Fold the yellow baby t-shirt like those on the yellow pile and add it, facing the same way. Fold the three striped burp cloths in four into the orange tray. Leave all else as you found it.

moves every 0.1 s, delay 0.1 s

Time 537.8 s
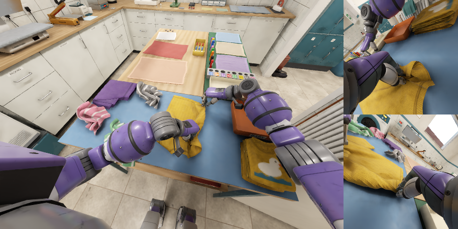C553 R545621356479597512416476548000t515540626i522553626m504547626r487547621e583577269 L519622305504600502416505445000t515464626i522449626m504449626r487453622e428597270

Rt501515494i498490496m501496498 Lt502477492
Rt502520491i498487495m501494497
hold
Ri499487495
hold
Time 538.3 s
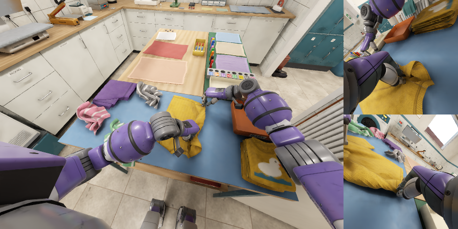C553 R545621356479597512416476548000t515542625i522552626m504546625r487547621e583577269 L519622305504600502416505445000t515464626i521450626m504449626r487453622e428597270

hold
R502497501499499498500 L500499500
R504493502498497497500 L499497500
R506490503498497496500 L499496501
R508491503498497496500 L499496501
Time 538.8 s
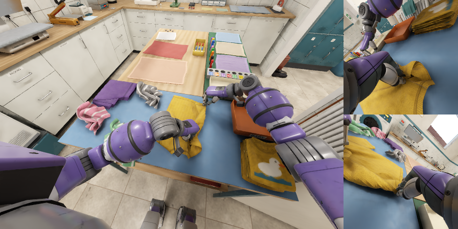C553 R547619357482598510413480546000t515542625i522552626m504546625r487547621e583574271 L518621305504600502416504445000t515463626i521450626m504449626r487453622e428597270

R510491503498496496500 L499495500
R511492504499496497500 L499495500
R513494504499497497500 L499496500
R514497504498497496500 L499496500
